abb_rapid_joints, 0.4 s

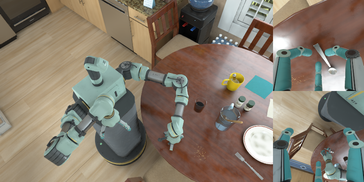R joints 132 32 -79 110 -92 133 129, 310 -123 1273, 0 0 -100, 0 100 0, 142, tips 0 -82 147, 71 41 147, -71 41 147. L joints 96 26 -104 90 -113 94 -145, 537 118 934, 0 0 -100, -100 0 0, 38, tips 0 27 133, 23 -14 133, -23 -13 132. Torso joints 369. Camera 720 -264 2221, -42 33 -84, 71 70 -8
T_ROB_R: MoveAbsJ [132.4,31.8,-79.1,110.1,-92.3,133.2,129.4], vmax, fine, tool0;
T_ROB_R: g_MoveTo 142.1;
T_ROB_R: Set_thumb [0.0,-81.8,146.7];
T_ROB_R: Set_index [70.7,40.8,146.7];
T_ROB_R: Set_middle [-70.7,40.8,146.7];
T_ROB_L: MoveAbsJ [96.3,25.5,-103.9,90.0,-113.0,94.4,-144.9], vmax, fine, tool0;
T_ROB_L: g_MoveTo 38.1;
T_ROB_L: Set_thumb [0.0,27.3,132.6];
T_ROB_L: Set_index [23.3,-13.9,132.7];
T_ROB_L: Set_middle [-23.2,-13.4,132.2];
Set_torso [368.8];

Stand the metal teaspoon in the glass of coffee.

T_ROB_L: MoveAbsJ [95.1,25.3,-104.2,89.6,-113.6,93.3,-144.4], vmax, fine, tool0;
T_ROB_L: g_MoveTo 38.0;
T_ROB_L: Set_thumb [0.0,27.9,133.5];
T_ROB_L: Set_index [24.0,-13.9,132.8];
T_ROB_L: Set_middle [-23.7,-13.7,132.6];
